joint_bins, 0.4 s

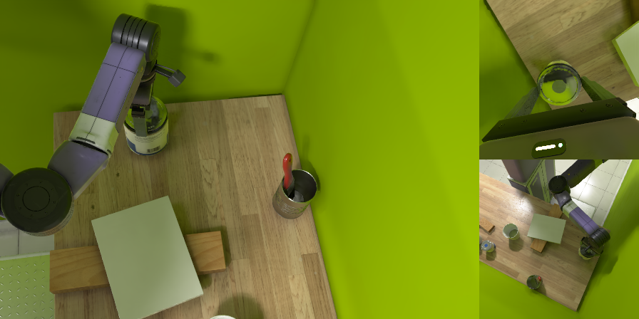R joints 123 77 -83 99 78 -99 77, 430 -512 137, 0 0 -100, -98 21 0, 103. Torso joints 529. Camera -161 -523 1115, 41 -17 -90, -16 -98 12

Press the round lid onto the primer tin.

128 127 127 128 127 129 128 215 128
